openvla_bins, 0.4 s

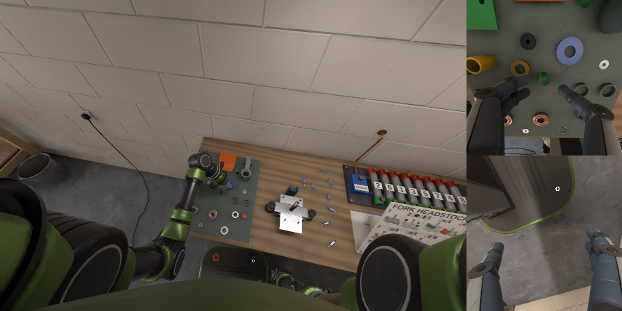R 206 710 957, 3 47 88, 37 -83 42, 126, tips 0 -75 146, 12 74 147, -12 74 147. L -66 162 890, 0 53 84, 96 24 -16, 44, tips 0 31 145, 12 -30 146, -12 -30 147. Base. Camera 1726, 0 -54 -84

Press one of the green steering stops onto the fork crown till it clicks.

128 128 128 128 128 128 255 128 128 128 128 128 128 128 128 128 128 138 144 128 128 128 68 128 124 128 128 132 128 128 132 128 128 128 128
